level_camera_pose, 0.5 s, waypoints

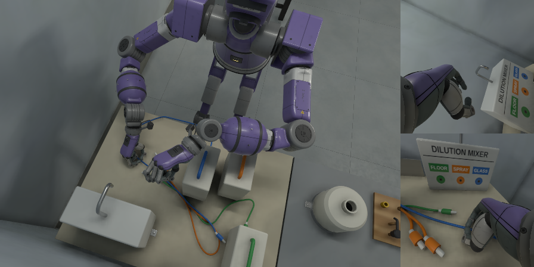R -195 1063 341, 35 89 -29, -64 0 -77, 0, tips 18 37 107, 19 52 108, 6 44 68, -10 41 60. L -85 784 185, -29 69 -66, 80 55 22, 12, tips 17 -28 106, 17 -66 108, 7 -43 74, -10 -40 66. Base. Camera 1840, 5 91 41, 100 -5 0
R451766335535589471436500423000t500500500i500500500m500500500r500500500 L479696296471569434580555522012t500500500i500500500m500500500r500500500 B500500500

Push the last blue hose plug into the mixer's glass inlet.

R450758335535589471437500423000t500505498i501494497m500500496r500502496 Li500499500m500500499
